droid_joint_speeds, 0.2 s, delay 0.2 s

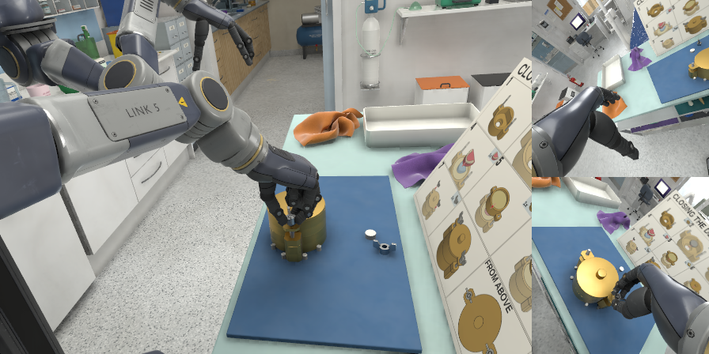R joints 62 95 -100 114 60 -53 59, 484 -206 94, 0 5 -100, 99 10 0, 8, tips 15 34 124, 24 58 125, 6 57 125, -10 43 56, -22 42 51. L joints -44 82 49 112 -58 -116 -56, 460 181 262, 0 0 -100, -98 17 0, 96, tips 15 12 123, 21 -106 124, 4 -106 125, -13 -107 122, -28 -104 102. Torso joints 580. Base. Camera 365 -688 433, 16 87 -47, 97 -24 -11

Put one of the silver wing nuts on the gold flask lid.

[0.00, 0.00, 0.00, 0.00, 0.00, 0.00, 0.00, 0.82, 0.000, -0.016, 0.001, 0.001, 0.014, 0.001, 0.000, 0.014, -0.002, 0.000, 0.000, 0.000, 0.000, 0.000, 0.000, 0.00, 0.00, 0.00, 0.00, 0.00, 0.00, 0.00, 0.00, 0.000, 0.000, 0.000, 0.000, 0.000, 0.000, 0.000, 0.000, 0.000, 0.000, 0.000, 0.000, 0.000, 0.000, 0.000, 0.000, 0.000, 0.000, 0.00]
